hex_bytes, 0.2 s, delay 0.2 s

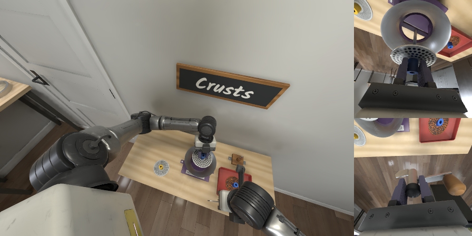R 180 540 -3, 0 100 0, 99 0 -16, 29. L 132 635 200, -2 90 -43, 100 0 -4, 25. Base. Camera 1689, 0 83 55, 100 0 0

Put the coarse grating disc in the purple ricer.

800800800800800800FCF86B7FD8D8800800800FEA800800800
